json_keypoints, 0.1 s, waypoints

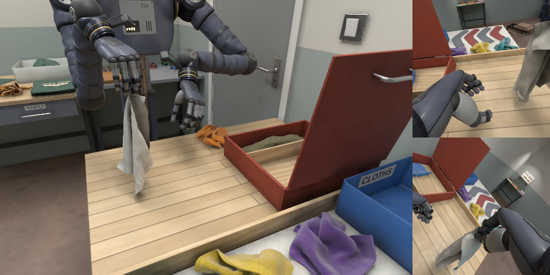R 517 -105 1112, 14 7 -99, 88 45 16, 0, tips 13 50 120, 22 48 124, 4 56 127, -12 47 122, -28 49 110. L 459 30 976, 9 -48 -87, -97 -25 4, 46, tips 15 -16 124, 21 -77 125, 4 -78 125, -12 -78 122, -28 -80 109. Base. Camera 1165 -195 1304, -81 37 -46, 41 91 1
{"right": {"points": [500.0, -113.8, 1230.6, 508.0, -109.7, 1110.5, 525.6, -100.7, 1113.7], "thumb": [12.8, 49.9, 120.4], "index": [21.7, 47.9, 124.0], "middle": [4.1, 55.6, 126.7], "ring": [-12.5, 47.0, 121.9], "little": [-27.8, 48.8, 109.6]}, "left": {"points": [448.1, 87.2, 1081.3, 426.8, 21.7, 977.6, 491.0, 38.4, 975.2], "thumb": [15.3, -16.2, 124.1], "index": [21.0, -77.3, 125.0], "middle": [3.9, -77.8, 125.0], "ring": [-12.4, -78.1, 121.7], "little": [-27.6, -80.1, 109.5]}, "base": [0.0, 0.0, 0.000]}

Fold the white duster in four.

{"right": {"points": [499.9, -113.7, 1230.4, 507.7, -109.6, 1110.3, 525.2, -100.5, 1113.4], "thumb": [19.2, 72.2, 106.7], "index": [19.4, 33.1, 116.6], "middle": [4.3, 42.5, 120.1], "little": [-27.7, 49.7, 109.6]}, "left": {"points": [450.9, 70.9, 1080.8, 427.6, 6.5, 976.8, 492.2, 21.6, 974.2], "thumb": [15.4, -15.9, 124.2], "index": [21.0, -77.4, 124.9], "middle": [3.9, -78.1, 125.0], "ring": [-12.5, -78.0, 121.6], "little": [-27.7, -79.9, 109.5]}, "base": [0.1, 0.0, -0.001]}
